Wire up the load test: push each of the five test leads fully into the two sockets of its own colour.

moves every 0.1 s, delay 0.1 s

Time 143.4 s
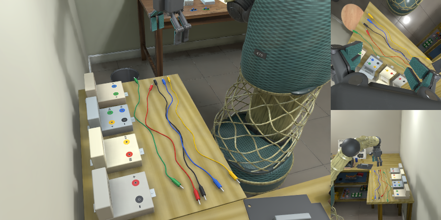C543 R501597442500600501562500422112e508512559

hold
B495500505
B483500518
R503499500 B469499534
B457498548
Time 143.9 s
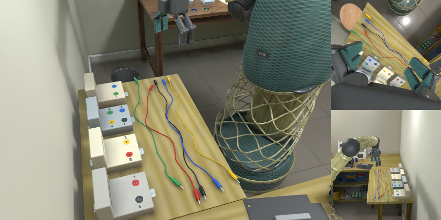C543 R507597440501600501565500424112e509512558

R503498499 B449497555
R501499499 B448497554
B453498548
B463499537
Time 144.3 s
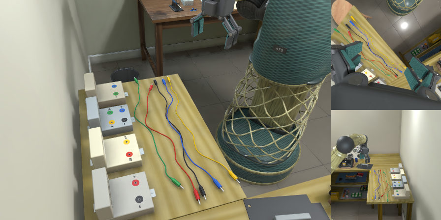C543 R540596434500600501577501436112e521512550

R499501500 B478499523
R498501500
R497502500
R498501500
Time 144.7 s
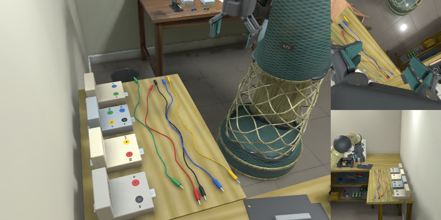C543 R551597434500600501580501440112e527512548

hold
hold
hold
hold
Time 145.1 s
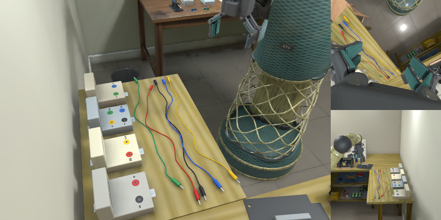C543 R550597434500600501580500440112e527512549

hold
hold
hold
R502501499499500498500
R505502498498500496500e498502502
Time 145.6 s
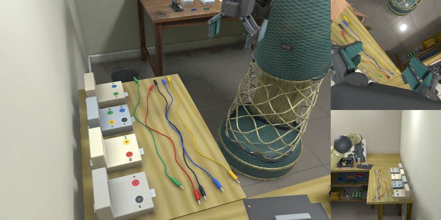C543 R550597434500600501580500440112e527512549

R506502497497499495500e498502502
R508502495496499493500e495503503
R511502494495500490500e493505504
R511502492494500488500e492506506
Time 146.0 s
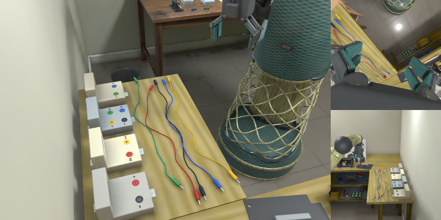C543 R553598432508600496580491441112e525513550

R513501491492500487500e491507507
R514499489491501486500e490508508
R514496487490502484500e489510509
R512494484488503483500e488511510
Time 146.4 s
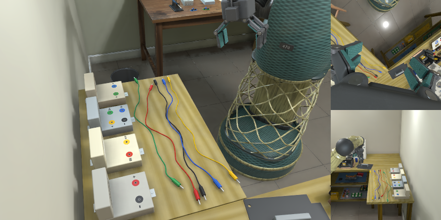C543 R559598428527595485576470443112e522516552

R510492482486504483500e487512511
R507489481485506482500e485513512
R502486479485508482500e485514513
R495484478484511482500e485515513
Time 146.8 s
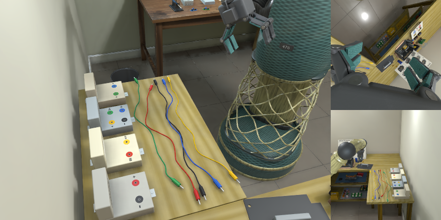C543 R563595421548580466561441447112e517521556

R488483477484514483500e484517515
R480482477484516484500e484518515
R472484478485518484500e484518515
R463488480486521485500e484519516
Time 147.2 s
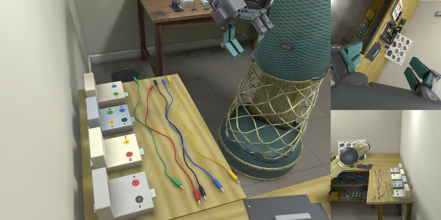C543 R558587411556556439533417455112e510527562

R454492484488524487500e484520518
R446498489491526489500e485521518
R439506493494528490500e486521518
R435515499498528490500e487522517
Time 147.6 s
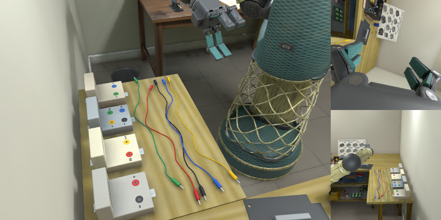C543 R539584403539533414501406465112e504535569

R434524507502528491500e487522518
R434533515505529492500e488522518
R433544524510530492500e488523519
R439549531513528492500e489522518
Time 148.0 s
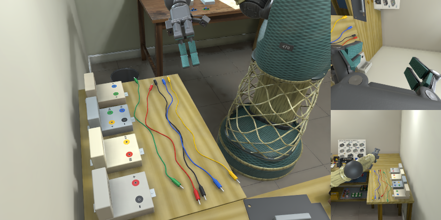C543 R510594405505531405474409468112e499544576

R447551536515525493500e492519516
R454552541518523493500e494517515
R461549544520521492500e495513513
R467546546520519491500e497510511
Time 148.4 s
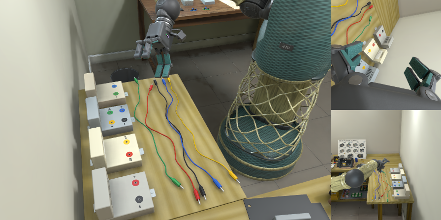C543 R486616421476552418451421464112e495553584

R472541546521517491500e498507509
R477534546521515490500e500503507
R483526544520514490500e501500505
R487520543519512490500e501500504
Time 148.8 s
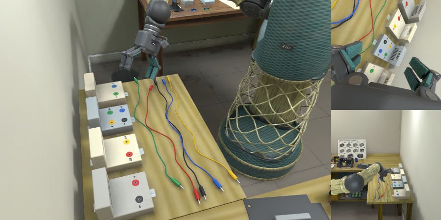C543 R473634441468577445431441458112e494558589

R491515540517510489500
R495510537516509489500
R498507534515507489500
R500503530514505490500
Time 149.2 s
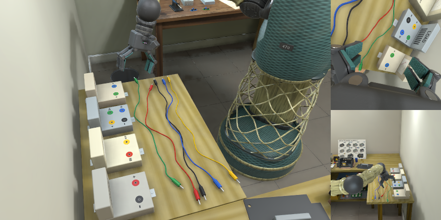C543 R468641459475592472417464458112e494558592

R502501526512504490500
R504499522510504490500
R504498520509503491500
R504498516507502493500
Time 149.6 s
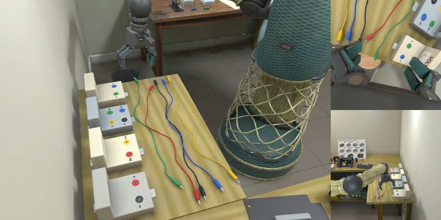C543 R469642471489599490410485459112e494558593

R504498513506502494500e502496500
R504497510504501495500e502495499
R503497506503500497500
R502498503502500498500
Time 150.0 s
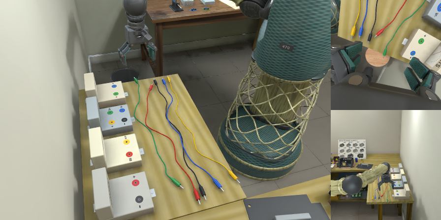C543 R471642478498600498408498461112e495557594

hold
hold
R501499500
hold
hold
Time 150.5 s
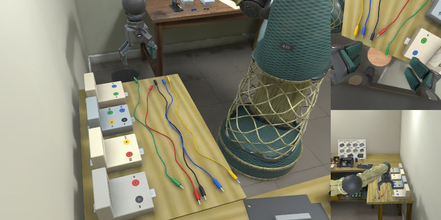C543 R471641479500600500408500461112e495557594

hold
R500509500500500500460
R499519499500500500460
R498527498500500500460
R498528498500500500460
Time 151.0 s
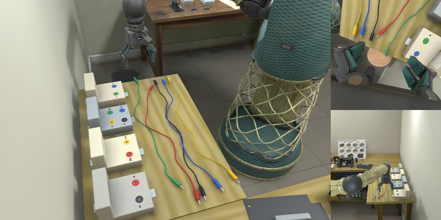C543 R471645479500600500408500461094e494558593

R500521499500500500460
R501511500500500500465
R501504500
hold
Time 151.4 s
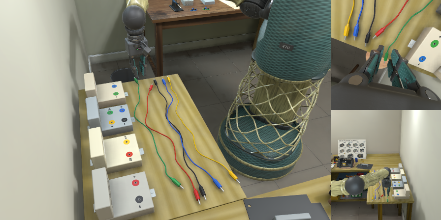C543 R470655478500600500408500461022e493560590

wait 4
R501499500
hold
hold
R498506501
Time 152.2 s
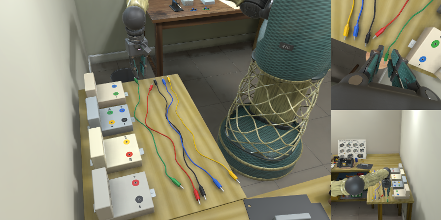C543 R470655478500600500408500461022e493561591

R495514502500498500500
R494521502500497500500
R495524501500497500500
R497521500
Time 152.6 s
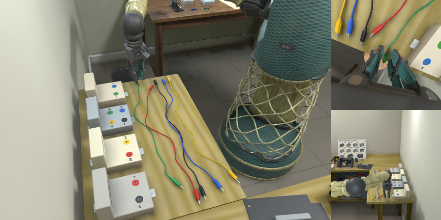C543 R468662479501600500409501458022e491563590

R499516500
R500511500
R501507500
R501503500
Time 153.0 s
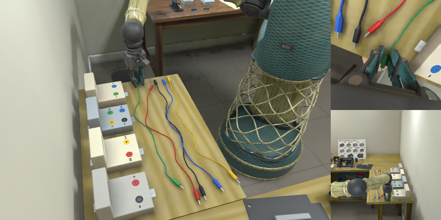C543 R468669479500600500410501457022e490565588

hold
hold
R500501500500500500490
R500500500500500500490
R501499500500500500482
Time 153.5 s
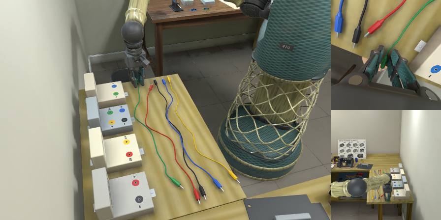C543 R468669479500600500410500457018e490565588

R501499500
hold
hold
hold
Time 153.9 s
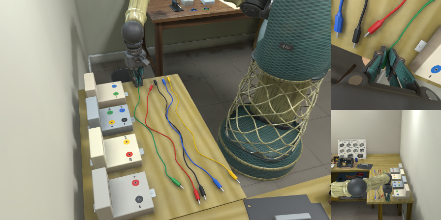C543 R468669479500600500410500457011e490565588

hold
R501490498
R501481496499501501500
R502474490497507506500
R502473486496514512500
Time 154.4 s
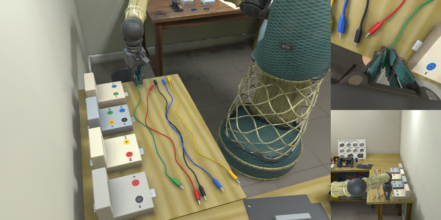C543 R468665478500600500409500458011e491564589

R501477484493520518500
R500483485490524521500
R501487487487525520500e509481495
R501489487485524519500e500499499
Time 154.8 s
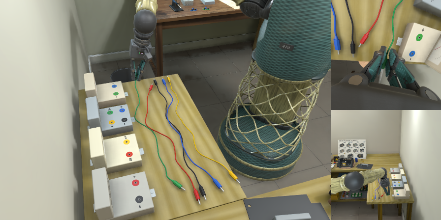C543 R468655472474596493405473486011e495553586

R499489486482523519500e496507499
R498490486480523520500e497502491
R500489485478522519500
R500489485476520519500
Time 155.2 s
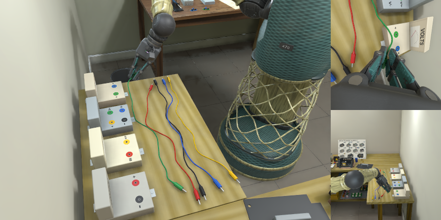C543 R467651466444581484419449529011e495553584

R499490485475518518500
R497490485474516517500e494507476
R496490486472514517500e494509475
R496489487471512517500
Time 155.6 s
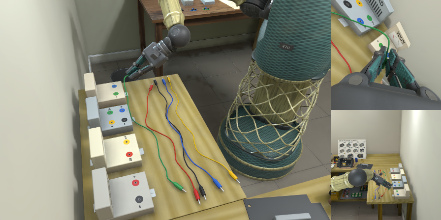C543 R466646459420555478447450568011e493555575

R493490488470510517500
R489491489469508517500
R483493489470505516500
R477496490472503515500
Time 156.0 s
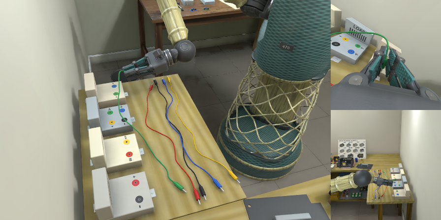C543 R463641453406522474469478592011e489563566

R475505492482502510500
R478515494493501504500
R487514497
R495510500
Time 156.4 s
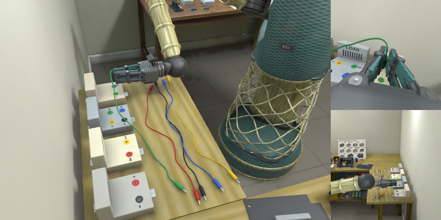C543 R453643449404500473473500596011e485572560

R499505501
hold
hold
hold
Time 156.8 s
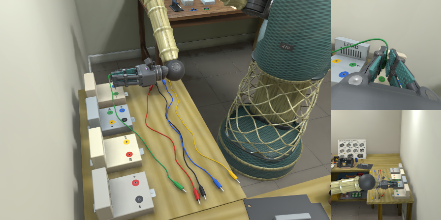C543 R452646449404500473473500596011e485574559

hold
hold
hold
R499505503
R498511505
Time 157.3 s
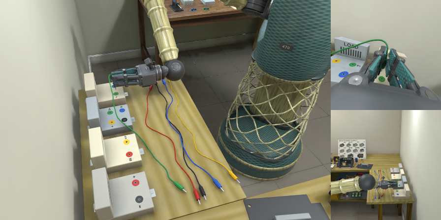C543 R452646450404500474474500596011e485574559

R498514505
R498512503
R499509502
R500508501
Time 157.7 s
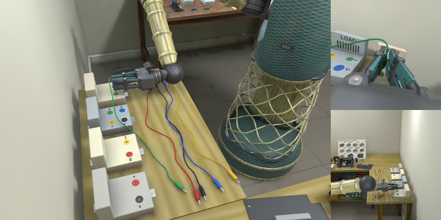C543 R451652451404500474474500596011e484577559

R501507500
R501506499e500500494
R500504500
hold
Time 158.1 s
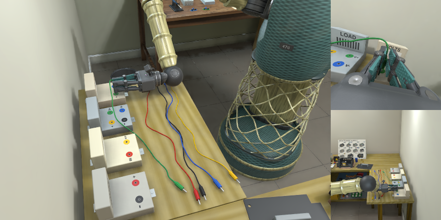C543 R451654452404500474474500596011e484578557

hold
R500505500
R500507500
R500509500501500498500
R500510499
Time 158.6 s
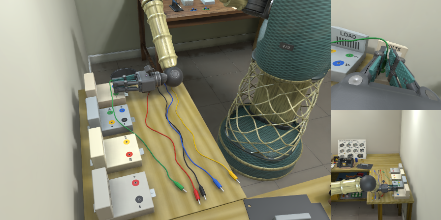C543 R451655452404499474474500596011e484578556

hold
R500508500
hold
hold
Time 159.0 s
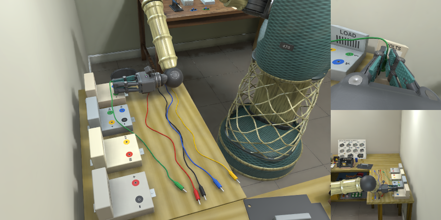C543 R451656452403500474474500597011e484578556

R499511500
R499514499501500497500
R499515499
hold
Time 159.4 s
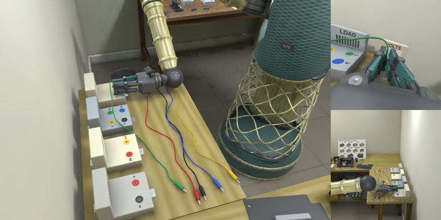C543 R451656452403500474474500597011e484579555

R499511500500499497500
hold
hold
R499512499
R499513499501499496500
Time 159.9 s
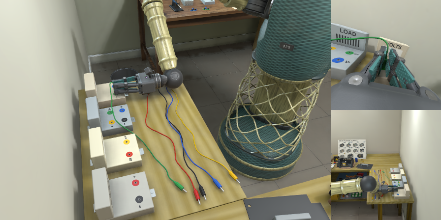C543 R451657452403500474474500597011e484579555

R499514499
hold
R499510500501500497500
R500506500500500498500
R500502500500499499500
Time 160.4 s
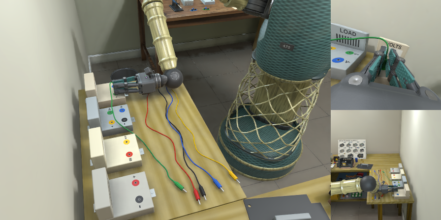C543 R451657452403500474474500597011e484579555

R500499500500499500500
hold
R501498499
hold
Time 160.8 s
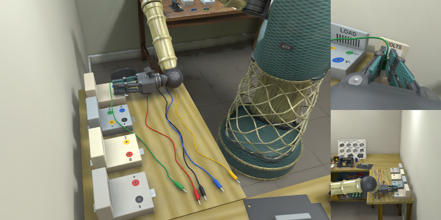C543 R451657452404500473473500596011e484579556

hold
R501498499500500500511
hold
hold
hold
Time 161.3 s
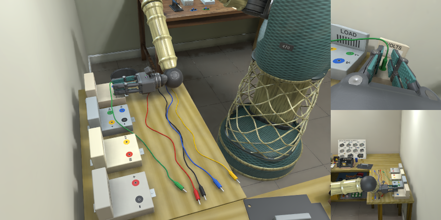C543 R451656451404500473473500596022e484579556

R502501501
R506501502
R515499504
R524498506
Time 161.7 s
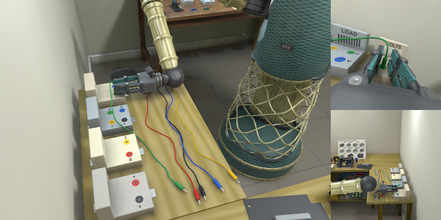C543 R453656452404500473473500596022e484579556

R533491505500500497500
R540481500499500493500
R540477486497501488500
R534481468496502482500e505487483
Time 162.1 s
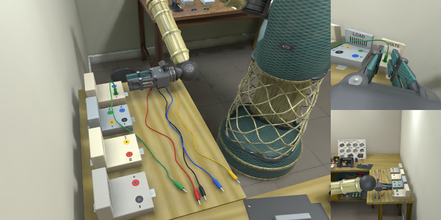C543 R468651453404507473473503596022e484576557

R527489455494503477500e505490475
R523493452492504474500
R520496453492505473500
R519497452492506473500
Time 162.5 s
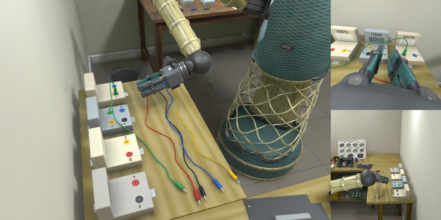C543 R480646434411538477483521596022e486573548

R518498451492508473500
R517498451493509473500
R516499452494510474500
R516499451495511474500
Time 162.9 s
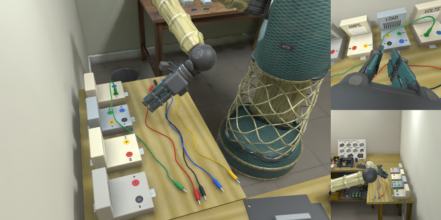C543 R487646413430569482508533594022e488574534

R515500451496512474500
R515501451497513475500
R514501451498514475500
R513501451499515476500
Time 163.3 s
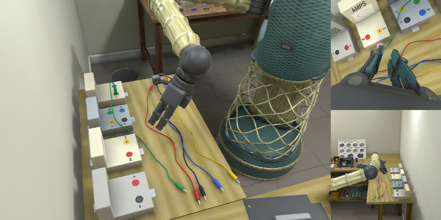C543 R494646391459590490539528588022e493579516

R513503450501515477500
R513505449502514479500
R513509448502512483500
R512513450502509488500
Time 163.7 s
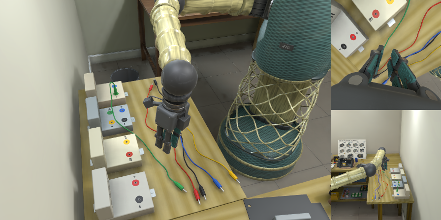C543 R500647368491600498564508576022e503587493

R510516458501506493500
R507518470
R503516483
R500510493500500501500
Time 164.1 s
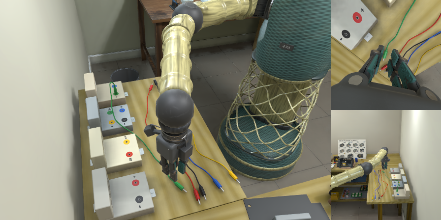C543 R505655352501600500570499571022e519595472

R499506498
hold
hold
hold
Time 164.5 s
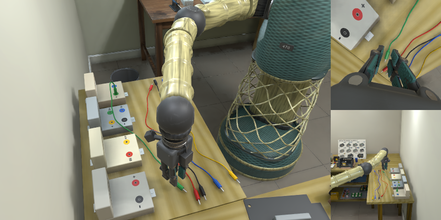C543 R504657351500600500570499571022e521597470

hold
hold
hold
R499500500
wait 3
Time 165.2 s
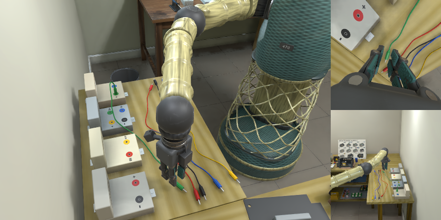C543 R504657351500600500570500571022e521597470

R502506503
R503513505
R503519505500499500500
R503522504
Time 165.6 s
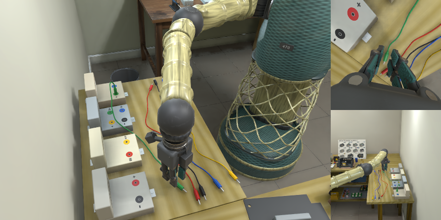C543 R505661352500600500570500572022e519598471

R502520503
R501515501e498510502
R501510500e499510501
R500506500e500505499
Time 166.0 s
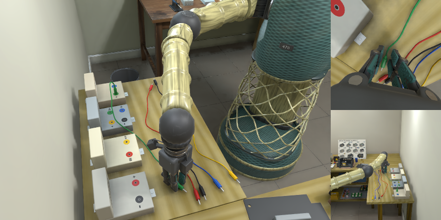C543 R506669353500600500569500572022e517603472

R500504500
hold
hold
R500502500500500500490
